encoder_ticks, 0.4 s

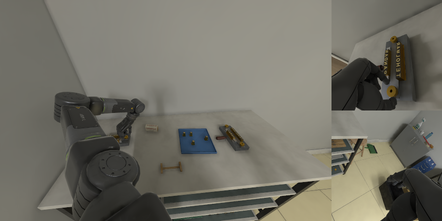R joints 18 78 29 128 -94 103 -147, 318 -387 312, 1 0 -100, 100 0 1, 96, tips 15 -12 123, 21 106 124, 4 106 125, -13 107 122, -28 104 102. L joints 62 104 -86 91 -93 101 -15, 121 654 55, -1 0 -100, 100 -3 -1, 17, tips 15 -24 124, 15 -69 126, 6 -43 74, -10 -40 66, -22 -39 60. Torso joints 315. Base. Head 56 32. Camera 52 75 577, 47 70 -54, 82 -57 -2
2256,2937,2382,3506,983,3225,371,96,15,-12,123,21,106,124,4,106,125,-13,107,122,-28,104,102,2751,3230,1067,3078,991,3197,1875,17,15,-24,124,15,-69,126,6,-43,74,-10,-40,66,-22,-39,60,315,0,0,2048,2680,2414

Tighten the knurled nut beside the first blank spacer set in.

2256,2937,2382,3506,983,3225,371,96,15,-12,123,21,106,124,4,106,125,-13,107,122,-28,104,102,2744,3225,1056,3077,991,3175,1882,17,15,-25,124,15,-68,126,6,-44,74,-10,-40,65,-21,-40,59,315,0,0,2048,2679,2414
